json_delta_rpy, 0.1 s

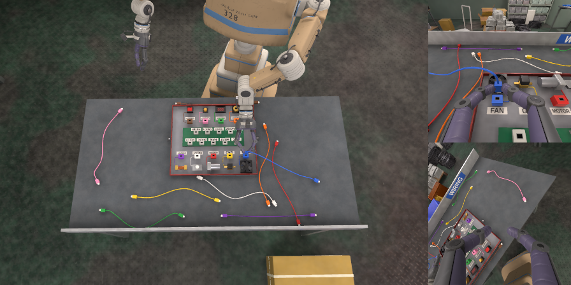R 465 -353 288, 59 2 -81, -53 -74 -41, 27, tips 0 -23 146, 0 21 147. L 612 183 85, 81 30 -51, 37 -93 4, 8, tips 0 10 146, 0 -14 147. Base. Camera 1083 202 1437, -32 -12 -94, -33 94 0

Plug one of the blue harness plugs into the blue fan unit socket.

{"right": {"grip": 0.22}, "left": {"grip": 0.00}}
